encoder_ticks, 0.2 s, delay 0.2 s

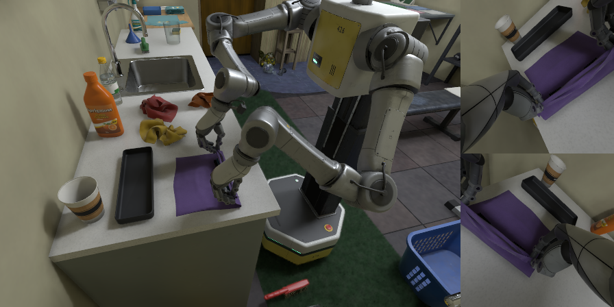R joints 83 19 -87 98 59 -78 98, 583 131 971, -26 -1 -97, 96 7 -26, 0, tips 18 46 132, 25 61 134, 7 62 134, -11 58 131. L joints 24 41 -13 116 41 -102 28, 584 343 971, -26 3 -97, -96 10 26, 0, tips 19 -50 132, 25 -63 136, 6 -59 135, -11 -56 131. Torso joints 791. Base. Camera 727 755 1505, -23 -72 -66, -96 28 3
2995,2259,1058,3164,2718,1156,3159,0,18,46,132,25,61,134,7,62,134,-11,58,131,2321,2510,1902,3368,2518,886,2367,0,19,-50,132,25,-63,136,6,-59,135,-11,-56,131,791,0,0,2048

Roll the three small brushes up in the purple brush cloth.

2990,2248,1066,3097,2754,1178,3098,0,18,55,128,24,54,132,7,59,133,-11,58,131,2358,2502,1883,3301,2528,891,2352,0,19,-60,128,23,-52,132,6,-55,132,-11,-56,131,791,0,0,2048
